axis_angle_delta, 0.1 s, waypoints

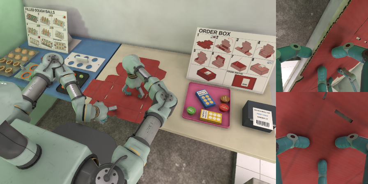R 574 -46 805, 1 1 -100, -100 -1 -1, 52, tips 0 -33 135, 29 18 134, -29 18 134. L 412 55 799, 61 1 -79, 38 87 31, 40, tips 0 28 132, 24 -15 133, -24 -14 132. Base. Camera -16 -370 1593, 58 30 -76, 37 -92 -8

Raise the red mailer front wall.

right position: -0.1 -0.1 -2.1; rotation: -0.48 0.87 0.08 0.8; gripper: 5.4; thumb: 0.0 -0.1 0.1; index: 0.2 -0.3 0.5; middle: -0.2 -0.4 0.4
left position: 0.8 0.0 2.6; rotation: -0.08 -1.00 0.02 2.1; thumb: 0.0 0.1 0.0; index: 0.0 0.1 -0.1; middle: 0.0 0.0 0.0
base: 0.1 0.1 0.0
